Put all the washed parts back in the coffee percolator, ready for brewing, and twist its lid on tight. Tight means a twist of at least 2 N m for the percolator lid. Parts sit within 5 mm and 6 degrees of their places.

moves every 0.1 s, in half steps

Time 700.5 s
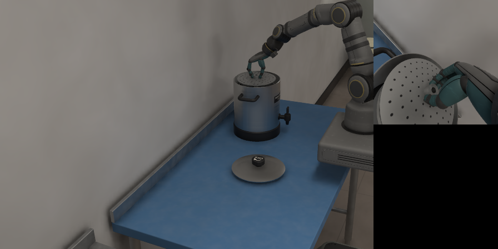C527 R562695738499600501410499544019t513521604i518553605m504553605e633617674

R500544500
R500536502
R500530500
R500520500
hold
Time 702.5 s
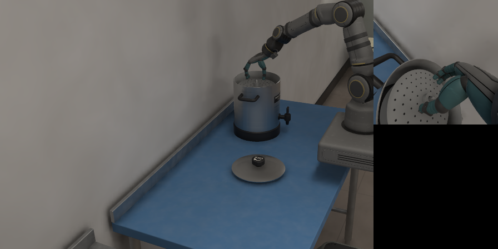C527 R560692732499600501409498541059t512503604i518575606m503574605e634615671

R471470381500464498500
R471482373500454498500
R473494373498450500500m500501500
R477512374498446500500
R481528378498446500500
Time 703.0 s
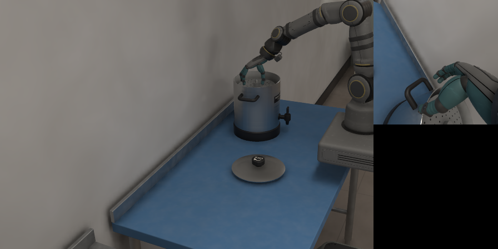C527 R556690708499600501401499513061t512503604i518576606m503576605e637612662

R487546382498446498500
R490560388498446498500
R494570394498446498500
R496578398500446500500
R498584404500446500500
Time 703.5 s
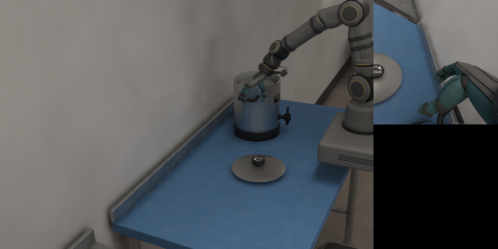C527 R554702687500600501403500477061t512503604i518576606m503576605e636612662

R498588406500446500500
R500592408498446500500
R500592410498446500500
R500594412498446500500
R500594412500446500500
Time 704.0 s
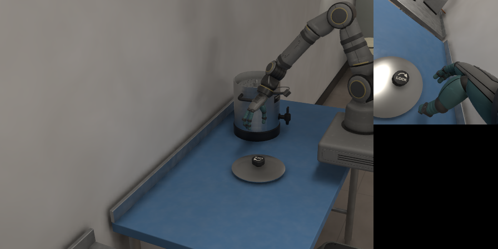C527 R554720670500600500417500445061t512503604i518576606m503576605e628617670

R500596410500450500500e437548547
R500596410500456500500e435554541
R500584422498468500500
R501568438
R501544460
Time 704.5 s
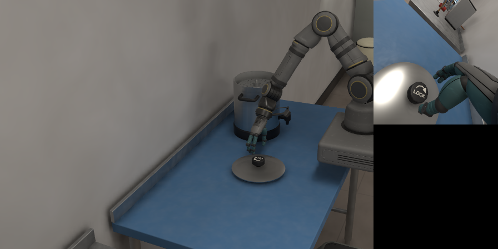C527 R554736654500600500432500427061t512503604i518576606m503576605e617626678

R502522478500496500500
hold
hold
hold
hold
R500514504
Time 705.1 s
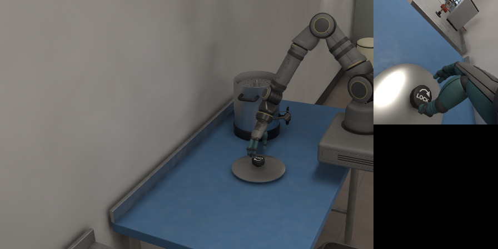C527 R554738652500600500433500426061t512503604i518576606m503576605e615628680

R498528504
R498542506
R500546504t500503500i499499499m500497500
R500544504t500505500i499497499m500495500
R502538502t500505500i500496500m500495500
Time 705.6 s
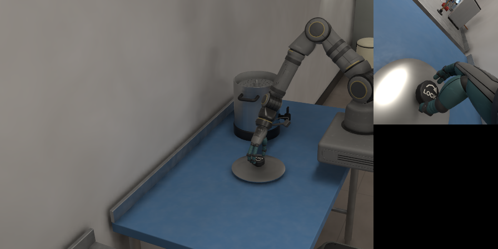C527 R554746653500600500433500426055t512506604i518574605m503573605e613634684

R500526502t500505500i500494500m500495500
Rt500505500i500494500m500495500
Ri500495500m500495500
Rt500499500i500495500m500495500
Ri500495500m500495500
Rt500507500i500496500m500499500
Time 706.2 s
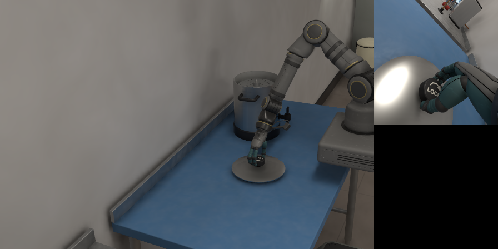C527 R554748653500600500433500426046t513508604i518567605m503566605e612637687

Rt501522497i500490499m500496499
Rt503534492i499483497m500492498
Rt503535490i499480495m500490497
Rt503535489i499477494m501487496
Rm501487497
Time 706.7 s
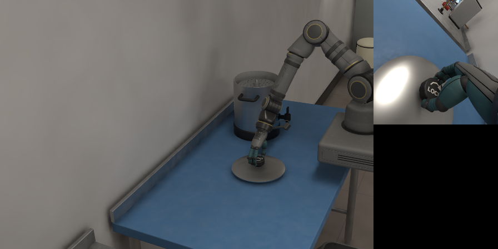C527 R554748653500600500433500426041t512512604i518566605m503566605e612637687

Rt503531491i499479495m501488497
R500496500t502524495i499483497m501490498
R500478502
R500454502
R496418506500504500500t502527493i499482496
R492388510500506500500t502526494i499484497m500491498
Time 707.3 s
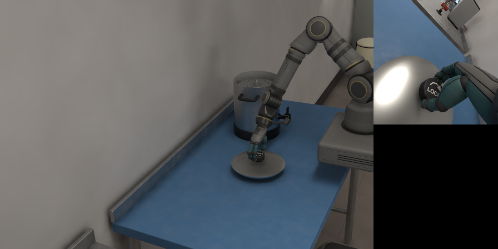C527 R554741654500600500432500426042t513511605i518566605m503566605e613632684

R488368518500514500500t503529493i499481496m500490498
R485358526500520500500t503532491i499479495m500488497
R481354534500528500500t503535489i499477494m501487496
R477354541500532500500
R475356547500534500500
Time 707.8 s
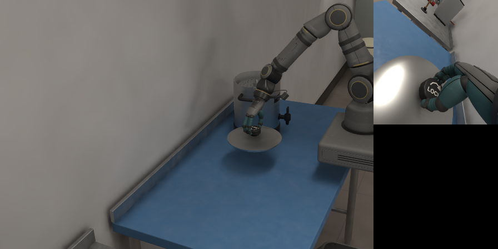C527 R550715659500600500422500437041t513512605i518566605m503565605e625617668

R473358553500534500500
R475362563500534500500
R480368574500534500500
R486380592500534500500
R494394608500534500500
